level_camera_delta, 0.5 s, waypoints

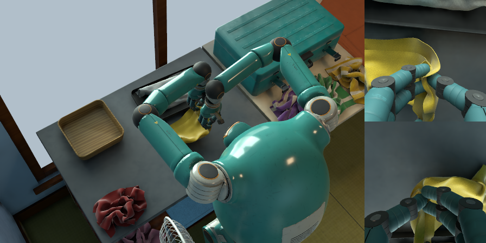R 142 1576 959, -3 100 -2, -86 -3 -52, 0, tips 0 -6 144, 12 3 145, -12 3 146. L 94 1574 1045, -4 100 -1, 86 4 52, 0, tips 0 10 144, 12 -2 147, -12 -2 145. Base. Camera 2466, 2 85 52, 100 -2 0

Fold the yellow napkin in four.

R462451480499500500500t500521487i500485491m500481489 L462452479499500499500t500476487i500521489m500517491 B500500500
